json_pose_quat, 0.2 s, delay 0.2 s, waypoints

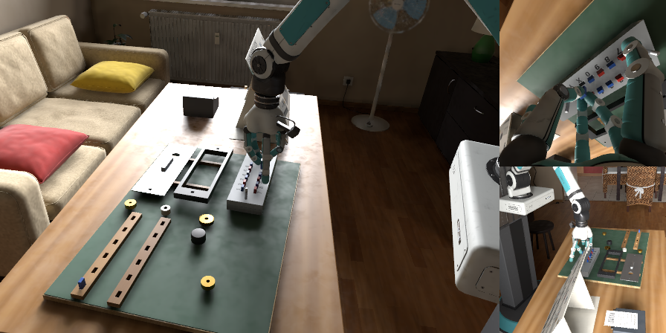R 573 -172 86, 0 0 -100, 99 14 0, 3, tips 0 -9 146, 89 -29 145, 6 8 147, -7 8 147, -90 -29 145. Base. Camera 300 638 591, 30 -79 -53, -92 -38 5
{"arm": {"position": [0.573, -0.172, 0.086], "rotation": [0.002, -0.658, -0.753, 0.000], "gripper": 0.003, "thumb": [0.000, -0.009, 0.146], "index": [0.089, -0.029, 0.145], "middle": [0.006, 0.008, 0.147], "ring": [-0.007, 0.008, 0.147], "little": [-0.090, -0.029, 0.145]}, "base": [0.000, 0.000, 0.000]}

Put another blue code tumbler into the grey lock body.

{"arm": {"position": [0.573, -0.174, 0.075], "rotation": [0.002, -0.699, -0.715, 0.000], "gripper": 0.000, "thumb": [0.000, 0.002, 0.139], "index": [0.090, -0.029, 0.145], "middle": [-0.002, -0.001, 0.141], "ring": [0.001, -0.002, 0.140]}}
